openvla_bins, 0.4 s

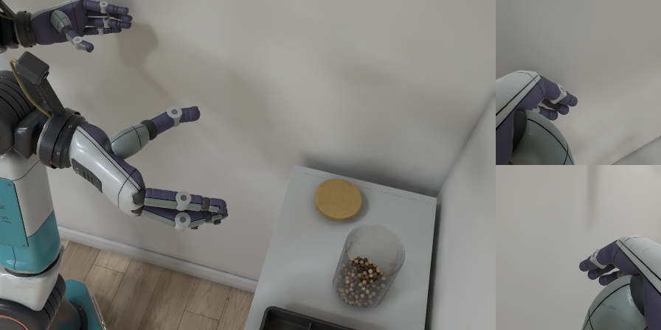R -49 -4 544, 93 -19 31, 30 89 -34, 93, tips 15 -10 122, 21 103 119, 4 105 123, -13 105 119, -28 101 98. L -260 -250 925, 90 39 -22, -44 69 -58, 93, tips 15 10 122, 21 -103 119, 4 -105 123, -13 -106 119, -28 -102 98. Camera 936, -1 -58 -81

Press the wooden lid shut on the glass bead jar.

128 148 156 128 128 128 255 128 128 128 128 128 128 128 128 128 128 128 128 128 128 128 128 148 156 128 128 128 255 128 128 128 128 128 128 128 128 128 128 128 128 128 128 128
